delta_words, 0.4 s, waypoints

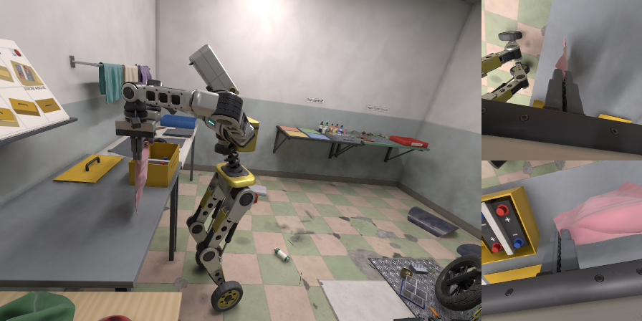R -346 291 912, -3 100 -6, 13 -6 -99, 2. L -316 293 706, 0 100 0, -99 0 -17, 2. Base. Camera 1400, 5 35 94, 99 -13 0

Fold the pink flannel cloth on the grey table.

R right 16 down 2 away 2 tipnear 1 open 3 L right 14 down 2 away 2 open 3 B500500500
